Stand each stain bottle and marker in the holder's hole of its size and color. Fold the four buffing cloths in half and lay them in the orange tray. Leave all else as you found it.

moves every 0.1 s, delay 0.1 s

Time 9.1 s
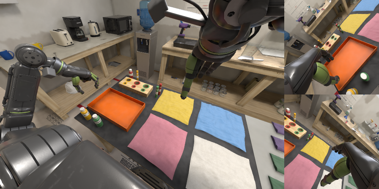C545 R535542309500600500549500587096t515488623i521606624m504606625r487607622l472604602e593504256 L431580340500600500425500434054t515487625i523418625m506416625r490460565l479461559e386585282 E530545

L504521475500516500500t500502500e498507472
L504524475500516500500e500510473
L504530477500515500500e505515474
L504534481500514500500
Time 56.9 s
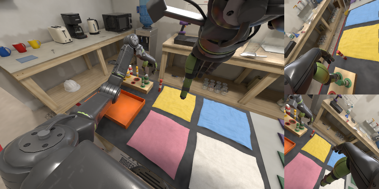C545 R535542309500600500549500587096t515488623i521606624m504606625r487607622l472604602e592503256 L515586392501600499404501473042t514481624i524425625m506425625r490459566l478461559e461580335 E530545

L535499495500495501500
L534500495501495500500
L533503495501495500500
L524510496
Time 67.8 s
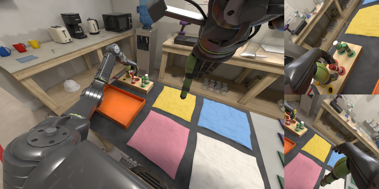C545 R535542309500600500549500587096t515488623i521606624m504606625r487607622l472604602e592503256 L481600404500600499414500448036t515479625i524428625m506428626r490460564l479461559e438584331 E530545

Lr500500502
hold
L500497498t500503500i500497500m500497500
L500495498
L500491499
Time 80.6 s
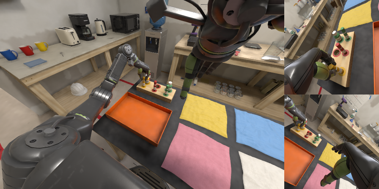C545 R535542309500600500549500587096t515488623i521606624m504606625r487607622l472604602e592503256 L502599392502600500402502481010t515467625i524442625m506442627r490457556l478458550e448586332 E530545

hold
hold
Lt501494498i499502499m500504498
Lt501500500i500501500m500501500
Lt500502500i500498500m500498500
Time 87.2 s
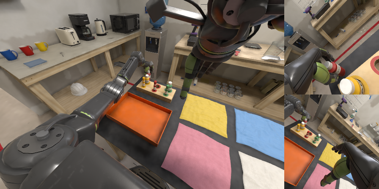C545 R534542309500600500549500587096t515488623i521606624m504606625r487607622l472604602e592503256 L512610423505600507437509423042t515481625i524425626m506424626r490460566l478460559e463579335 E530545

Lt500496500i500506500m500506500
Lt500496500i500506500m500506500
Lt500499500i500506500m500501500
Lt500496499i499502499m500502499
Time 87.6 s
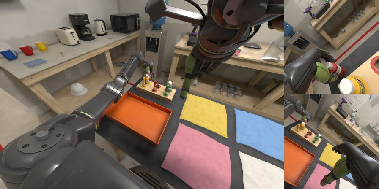C545 R534542309500600500549500587096t515488623i521606624m504606625r487607622l472604602e592503256 L512610423505600507437509423032t515478625i524432626m507431626r490460566l478460559e463579335 E530545

Lt501490498i499503499m500504498r500500498l501500499
Lt501485496i499505498m500506497r500500497l501500497
Lt501489498i499505499m500505499
Lt501489498i499506499m500506499r500500497
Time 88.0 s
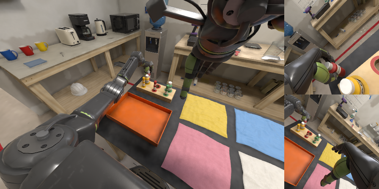C545 R534542309500600500549500587096t515488623i521606624m504606625r487607622l472604602e592503256 L512610423505600507437509423030t515477624i524433626m507432625r490460564l479460558e463579335 E530545

L501498498r500500497l501500498
Lm499506498l501500498
Lt501488498r500500497l500500498
L500496498t501487497l500500498
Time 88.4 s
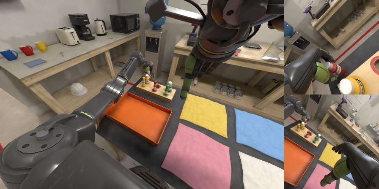C545 R534542309500600500549500587096t515488623i521606624m504606625r487607622l472604602e592503256 L512610423505600507437509423029t515477624i524433626m506432626r490460561l479460555e463579335 E530545

L500493498m500506498r500499497l500500498
L500487498t500487497i499506498l500499498
L501481498i499507498l500499498
L502474498t500487497r499499498
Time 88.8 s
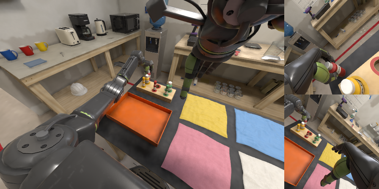C545 R534542309500600500549500587096t515488623i521606624m504606625r487607622l472604602e592503256 L512608422505600507437509423029t515476624i524433626m506432626r491459558l479460553e463578335 E530545

L502468497500501500500t500485496m500507497l500499499
L506468493500504500500r499499499
L512474487500510500500r500498499
L517484483500515500500m500507498
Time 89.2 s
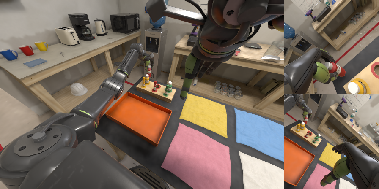C545 R534542309500600500549500587096t515488623i521606624m504606625r487607622l472604602e592503256 L513596422505600507435509424029t515476624i524433625m506432625r490458556l478459551e464573336 E530545

L519491482500517500500
L518497481500517500500
L518498480500517500500
L516499478500517500500
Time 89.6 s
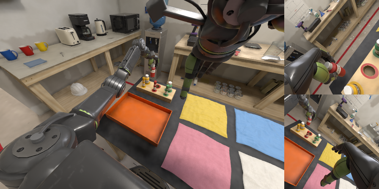C545 R534542309500600500549500587096t515488623i521606624m504606625r487607622l472604602e592503256 L521592415507600506419509442029t515476624i524433625m506432625r490457556l478458551e466571337 E530545

L513500475500517500500
L509502471500517500500
L506503467500517500500
L503504469499514500500
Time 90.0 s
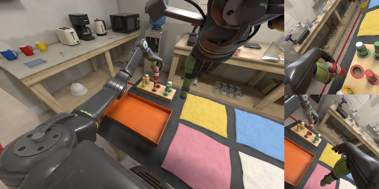C545 R534542309500600500549500587096t515488623i521606624m504606625r487607622l472604602e592503256 L527593405508600504407509464029t514476624i524433625m506432625r490457556l478458551e467574336 E530545

L502505474499511500500
L501506481500508500500
L501506488
L500504493
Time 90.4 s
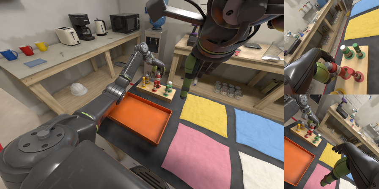C545 R534542309500600500549500587096t515488623i521606624m504606625r487607622l472604602e592503256 L528595394508600503402509481029t514476624i524433625m506432625r490457556l478458551e465581334 E530545

L500501496499500500500
hold
L501498499
hold
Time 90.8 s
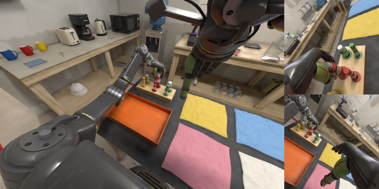C545 R534542309500600500549500587096t515488623i521606624m504606625r487607622l472604602e592503256 L528597392509600502402509482029t514476624i524433625m506432625r490457556l478458551e464583333 E530545

hold
hold
L501499498500500501500
L501501498
L502503498500500501500
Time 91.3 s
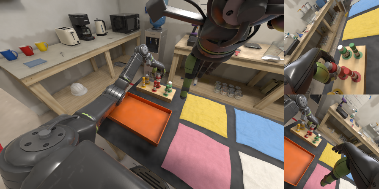C545 R534542309500600500549500587096t515488623i521606624m504606625r487607622l472604602e592503256 L528597392508600502402508482029t514476624i524433625m506432625r490457556l478458551e465582333 E530545

L501505499
L501506499
L500506499
L500506498
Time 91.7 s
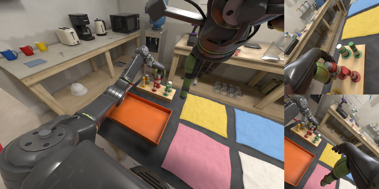C545 R534542309500600500549500587096t515488623i521606624m504606625r487607622l472604602e592503256 L528599392507600501402507482029t514476624i524433625m506432625r490457556l478458551e465583333 E530545

L500506498
L500506499
L500506499
L501506498
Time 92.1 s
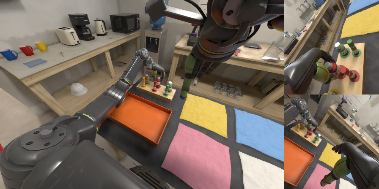C545 R534542309500600500549500587096t515488623i521606624m504606625r487607622l472604602e592503256 L528603392507600501402507481029t514476624i524433625m506432625r490457556l478458551e465585332 E530545

L501505498
L500503499
L500502499
L500501499
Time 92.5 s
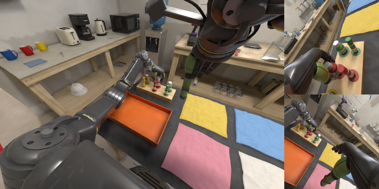C545 R534542309500600500549500587096t515488623i521606624m504606625r487607622l472604602e592503256 L528606392507600501402507482029t514476624i524433625m506432625r490457556l478458551e464586331 E530545

hold
hold
hold
Lt500493499i500504499m500504499
Lt500501500i500501500m500501500
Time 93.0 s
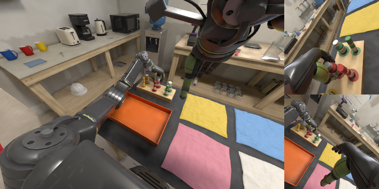C545 R534542309500600500549500587096t515488623i521606624m504606625r487607622l472604602e592503256 L528606393507600501402507482029t514476624i524433625m506432625r490457556l478458551e464586331 E530545

Lt500502500i500498500m500498500
Lt500504500i500495500m500496500
Lt500509500i500487500m500488500r500501502l500501501
Lm500490500r500504503l500501504
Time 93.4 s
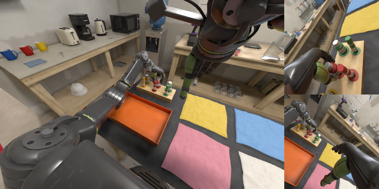C545 R534542309500600500549500587096t515488623i521606624m504606625r487607622l472604602e592503256 L528606393507600501402507482039t514481624i524427626m506427626r490457556l478459551e464586331 E530545

L500499498t501505500i500493500r500501505l500501503
Lt501501500m500499500r500501504l501501505
Lr500499505l500500503
Lr500501505l500500503
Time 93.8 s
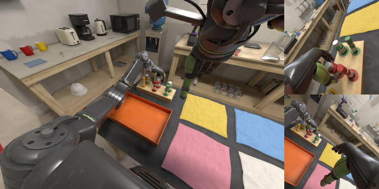C545 R534542309500600500549500587096t515488623i521606624m504606625r487607622l472604602e592503256 L528606392507600501402507482051t515486624i524420626m506420626r490459561l478460556e464587331 E530545

Ll500500502
Lr500500502
Lr500500501
Ll501500501
hold
L501496499l501501501
L501492499
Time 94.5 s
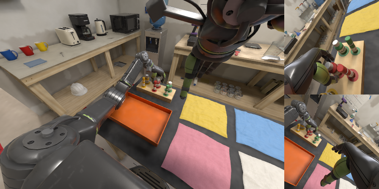C545 R534542309500600500549500587096t515488623i521606624m504606625r487607622l472604602e592503256 L528606392507600501402507482051t515486624i524420626m506421626r490460566l479460559e464587331 E530545

L500485498
L500477498
L500469499
L500462498
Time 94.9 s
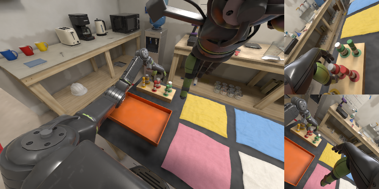C545 R534542309500600500549500587096t515488623i521606624m504606625r487607622l472604602e592503256 L528601392507600501402507481051t515486624i524420626m506421626r490460566l479461560e465584332 E530545

L502460492500497501500
L505465481500493501500
L507476470499490501500
L508487463499487502500
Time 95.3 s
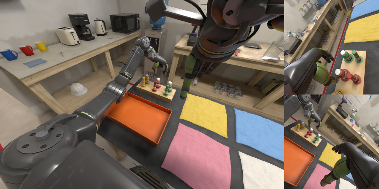C545 R534542309500600500549500587096t515488623i521606624m504606625r487607622l472604602e592503256 L529585389506600502403507477051t515486624i524420626m506421626r490460566l479461560e466579334 E530545

L510493459499486502500
L510494457499485502500
L510494458499485502500e504511494
L510494458499485502500e502504498
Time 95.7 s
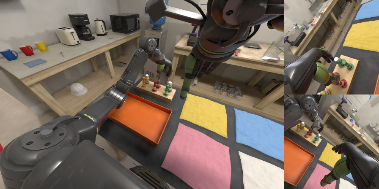C545 R534542309500600500549500587096t515488623i521606624m504606625r487607622l472604602e592503256 L533581370503600502411503455051t515486624i524420626m506421626r490460566l479461560e467587331 E530545

L509495461498486502500e499498501
L507496468499488501500e498494503
L505496476499491501500e499493504
L504497483499494501500e500494503
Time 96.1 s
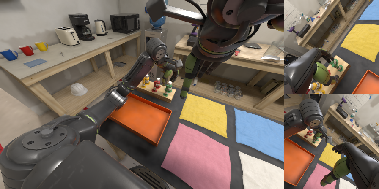C545 R534542309500600500549500587096t515488623i521606624m504606625r487607622l472604602e591503256 L536580357501600501420501439051t515486624i524420626m506421626r490460566l479461560e466586331 E530545

L502498490499497501500e500495502
hold
hold
hold
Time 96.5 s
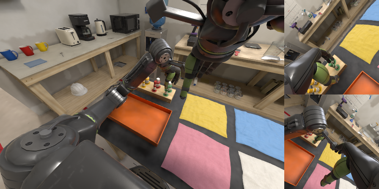C545 R534542309500600500549500587096t515488623i521606624m504606625r487607622l472604602e592503256 L537579352499600500424500435051t515486624i524420626m506421626r490460566l479461560e466585332 E530545

hold
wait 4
E507502
E529508
E561516
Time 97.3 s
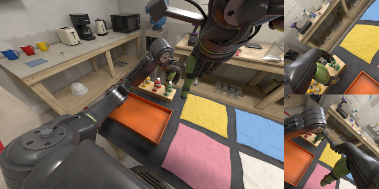C545 R536542308500600500550500587096t515488623i521606624m504606625r487607622l472604602e592503255 L539579352499600500423500436051t515486624i524420626m506421626r490460566l479461560e468584333 E530545

E595525
E621532
E635536
E635537
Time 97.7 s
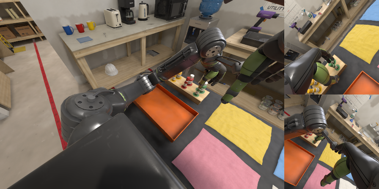C551 R563540290500600500580500560096t515488623i521606624m504606625r487607622l472604602e594501218 L583577328499600500404500472051t515486624i524420626m506421626r490460566l479461560e510583339 E554551

E621533
E595526
E559516
L499499499
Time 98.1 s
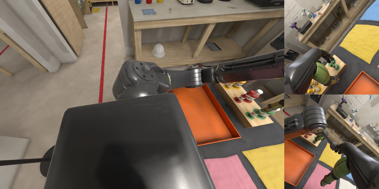C559 R583537255500600500599500514096t515488623i521606624m504606625r487607622l472604602e576499177 L619575279500600501402500521051t515486624i524420626m506421626r490460566l479461560e560580323 E582559

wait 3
L499499499
hold
hold
R499494499e500496500 L499495499e500496500
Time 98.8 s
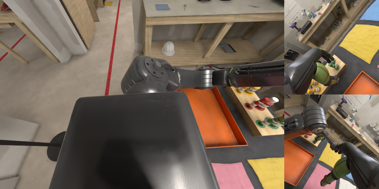C560 R584537250500600500600500508096t515488623i521606624m504606625r487607622l472604602e572499173 L622575271500600501404500527051t515486624i524420626m506421626r490460566l479461560e566580319 E586560

R499486499e500488500 L499486499e500488500
R499479499e500481500 L499478500e500480500
R499477499e500479500 L499477500e500478500
R499479499e501480500 L499479499e499480500
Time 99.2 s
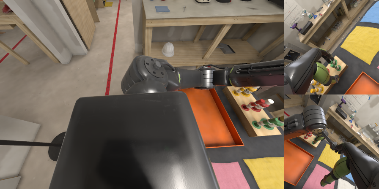C560 R584536249500600500600500508096t515488623i521606624m504606625r487607622l472604602e572500173 L622574271500600501404500527051t515486624i524420626m506421626r490460566l479461560e566581319 E586560

R498486499e501485500 L499486499e499486500
hold
hold
hold
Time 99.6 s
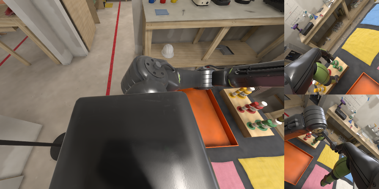C560 R584537249500600500600500508096t515488623i521606624m504606625r487607622l472604602e572499173 L622575271500600501404500527051t515486624i524420626m506421626r490460566l479461560e565580319 E586560

hold
hold
L499498499 B499499500
B492492500
B481481500
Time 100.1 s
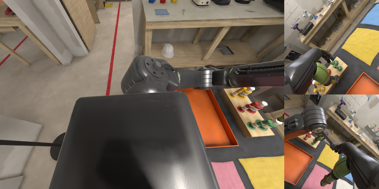C560 R584537249500600500600500508096t515488623i521606624m504606625r487607622l472604602e571499172 L622575271500600501404500527051t515486624i524420626m506421626r490460566l479461560e565580319 E586560

B471470500
R493496492 B464463500
B463462500
B466465501
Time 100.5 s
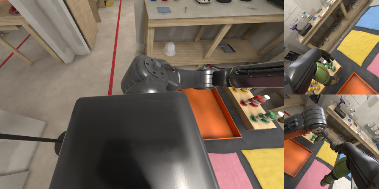C560 R583537248500600500600500508096t515488623i521606624m504606625r487607622l472604602e570498171 L621575270500600500404500527051t515486624i524420626m506421626r490460566l479461560e565580317 E586560

B475474501
B487486500
hold
hold
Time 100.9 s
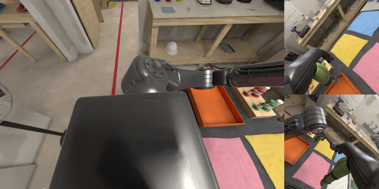C560 R585537250501600500600499508096t515488623i521606624m504606625r487607622l472604602e574499175 L623574272500600501404500527051t515486624i524420626m506421626r490460566l479461560e567580321 E586560

hold
hold
hold
hold
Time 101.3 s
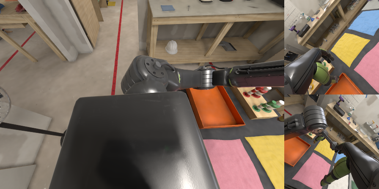C560 R584537249500600499600500508096t515488623i521606624m504606625r487607622l472604602e571499172 L622575271499600500404499527051t515486624i524420626m506421626r490460566l479461560e565580318 E586560

hold
hold
hold
hold
